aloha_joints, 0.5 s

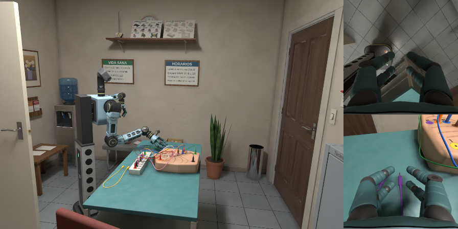R joints -11 -5 4 116 -50 -66 144, 454 -394 52, 49 -70 -53, -82 -57 0, 23, tips 18 -20 131, 19 20 131, -19 20 131, -19 -20 131. L joints 60 78 -52 128 86 -104 -133, 372 319 206, 0 10 -100, 100 -1 0, 24, tips 19 20 131, 19 -20 131, -19 -20 131, -19 21 132. Torso joints 727. Base. Camera -598 -1904 693, 59 79 -19, 80 -59 2
[1.054, 1.359, -0.912, 2.228, 1.510, -1.824, -2.329, 0.21, 0.019, 0.020, 0.131, 0.019, -0.020, 0.131, -0.019, -0.020, 0.131, -0.019, 0.021, 0.132, -0.197, -0.093, 0.065, 2.019, -0.868, -1.147, 2.509, 0.21, 0.018, -0.020, 0.131, 0.019, 0.020, 0.131, -0.019, 0.020, 0.131, -0.019, -0.020, 0.131, 0.727, 0.000, 0.000, 0.000]

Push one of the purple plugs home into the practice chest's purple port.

[1.054, 1.358, -0.912, 2.227, 1.509, -1.824, -2.329, 0.21, 0.019, 0.020, 0.131, 0.019, -0.020, 0.131, -0.019, -0.020, 0.131, -0.019, 0.020, 0.132, -0.258, -0.048, 0.056, 1.926, -0.976, -0.961, 2.670, 0.21, 0.018, -0.020, 0.131, 0.019, 0.020, 0.131, -0.019, 0.019, 0.131, -0.019, -0.020, 0.131, 0.727, 0.000, 0.000, 0.000]
